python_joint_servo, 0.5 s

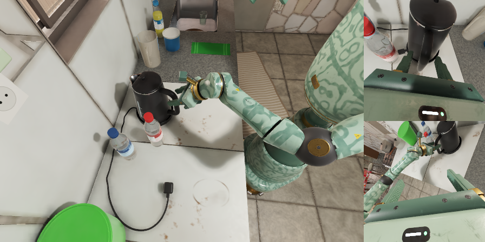R joints 76 49 -47 136 -128 90 33, 391 -89 450, 47 61 -63, 51 -78 -36, 110. L joints 57 20 -62 72 43 -56 -131, 668 93 180, 73 -24 -64, -31 -95 -1, 56. Torso joints 481. Camera 566 522 724, 10 -51 -86, -99 -12 -4
right.servo_j([1.324, 0.856, -0.826, 2.377, -2.241, 1.563, 0.577])
right.gripper.move(0.110)
left.servo_j([0.997, 0.344, -1.081, 1.254, 0.754, -0.975, -2.279])
left.gripper.move(0.056)
torso.move(0.481)

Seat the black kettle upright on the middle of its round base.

right.servo_j([1.323, 0.856, -0.827, 2.376, -2.242, 1.563, 0.576])
left.servo_j([0.889, 0.560, -1.022, 1.726, 0.794, -1.238, -2.080])
